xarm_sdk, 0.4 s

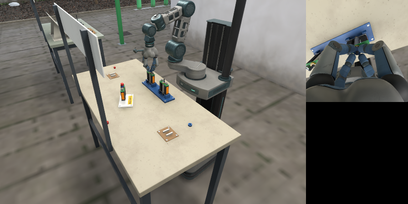R 327 -178 139, 0 0 -100, -96 -28 0, 17, tips 0 -18 157, 18 0 156, 0 18 157, -18 0 156. Base. Camera 1042 828 732, -48 -66 -58, -80 60 -2
arm.set_servo_cartesian([326.7, -178.2, 138.9, -179.9, 0.1, -74.0])
arm.set_gripper_position(92)
arm.move_thumb(0.0, -18.3, 156.6)
arm.move_index(18.0, 0.0, 156.3)
arm.move_middle(0.0, 18.1, 156.7)
arm.move_ring(-17.9, 0.0, 156.4)
base.move(0.0, 0.0, 0.0)

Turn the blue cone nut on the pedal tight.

arm.set_servo_cartesian([326.4, -177.7, 139.0, -180.0, 0.2, -26.0])
arm.set_gripper_position(110)
arm.move_thumb(0.0, -19.8, 156.8)
arm.move_index(20.2, 0.0, 157.6)
arm.move_middle(0.0, 19.3, 157.0)
arm.move_ring(-20.2, 0.0, 157.7)
